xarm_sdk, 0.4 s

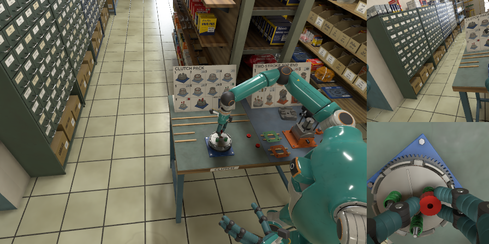R 529 -213 105, 1 -2 -100, -12 -99 2, 15, tips 0 -16 144, 12 15 146, -12 16 146. L 361 335 337, 81 -58 -7, -56 -75 -36, 126, tips 0 75 145, 12 -74 147, -12 -74 147. Base. Camera 445 679 1011, 23 -68 -70, -93 -36 4
right.set_servo_cartesian([529.3, -213.4, 105.5, 179.1, -0.9, -6.6])
right.set_gripper_position(98)
right.move_thumb(0.0, -16.0, 144.2)
right.move_index(11.5, 14.8, 145.8)
right.move_middle(-11.5, 16.4, 145.7)
left.set_servo_cartesian([361.0, 334.5, 337.0, -101.3, -68.7, -114.8])
left.set_gripper_position(850)
left.move_thumb(0.0, 75.1, 145.4)
left.move_index(11.5, -74.1, 146.5)
left.move_middle(-11.5, -74.1, 146.5)
base.move(0.0, 0.0, 0.0)

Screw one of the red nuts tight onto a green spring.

right.set_servo_cartesian([528.8, -213.5, 106.3, 179.4, -1.0, -21.0])
right.set_gripper_position(112)
right.move_thumb(0.0, -17.8, 144.4)
right.move_index(11.5, 16.7, 145.9)
right.move_middle(-11.5, 18.4, 145.7)
left.set_servo_cartesian([360.4, 334.5, 337.4, -101.2, -68.7, -114.9])
base.move(0.1, 0.1, 0.0)
